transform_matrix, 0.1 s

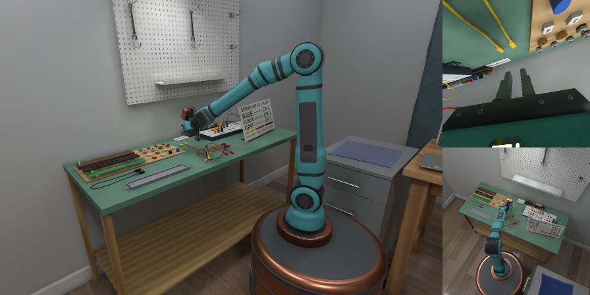R 746 180 838, 84 0 -54, 5 100 8, 19. Base. Camera -418 1000 1252, 68 -65 -34, -70 -72 -2
matrix: -0.537 0.048 0.842 0.746 0.097 0.995 0.005 0.180 -0.838 0.085 -0.539 0.838; gripper: 0.019
base: 0.000 0.000 0.000

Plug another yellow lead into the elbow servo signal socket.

matrix: -0.568 -0.063 0.821 0.745 -0.030 0.998 0.057 0.187 -0.823 0.008 -0.569 0.803
